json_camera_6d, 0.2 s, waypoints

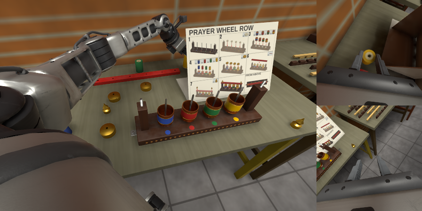R 497 103 113, 35 4 94, 87 36 -34, 43. L 143 -250 673, 65 29 70, 39 67 -63, 35. Base. Head 38 47. Camera 1170, 0 -69 -73
{"right": {"position": [0.497, 0.103, 0.113], "rotation": [0.351, -0.932, -0.092, 0.868, 0.360, -0.341], "gripper": 0.043}, "left": {"position": [0.143, -0.250, 0.673], "rotation": [0.653, -0.684, -0.325, 0.386, 0.671, -0.633], "gripper": 0.035}, "base": [0.000, 0.000, 0.000], "head": [0.668, 0.812]}

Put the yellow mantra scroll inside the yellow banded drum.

{"right": {"position": [0.497, 0.103, 0.113], "rotation": [0.351, -0.932, -0.092, 0.868, 0.360, -0.342], "gripper": 0.043}, "left": {"position": [0.103, -0.249, 0.643], "rotation": [0.642, -0.703, -0.307, 0.424, 0.659, -0.621], "gripper": 0.031}, "base": [0.000, 0.000, 0.000], "head": [0.668, 0.811]}
